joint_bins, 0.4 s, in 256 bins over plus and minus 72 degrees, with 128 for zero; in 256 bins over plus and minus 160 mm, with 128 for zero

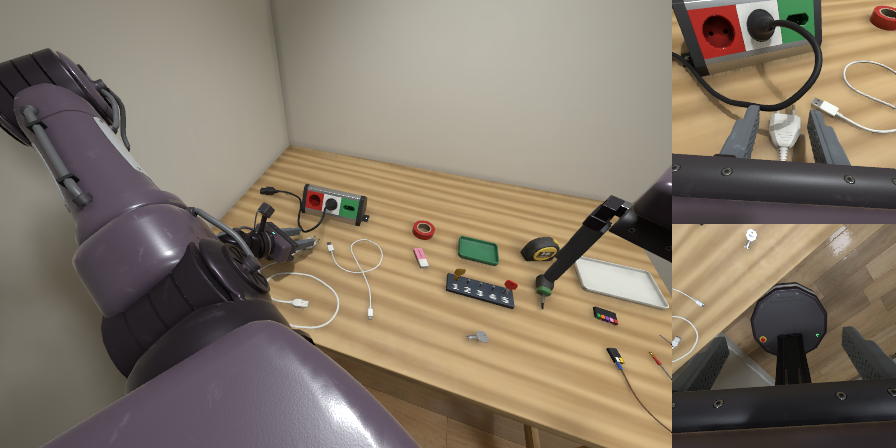R joints 146 12 -102 97 -85 54 172, 375 5 361, 0 0 -100, 0 -100 0, 110. L joints 22 114 -104 121 51 -8 -95, 321 518 43, 86 13 -50, 15 -99 0, 46. Torso joints 671. Camera 101 69 584, 42 57 -71, 81 -59 0

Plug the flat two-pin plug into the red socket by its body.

128 128 128 128 128 128 128 255 128 123 127 124 129 128 127 107 128
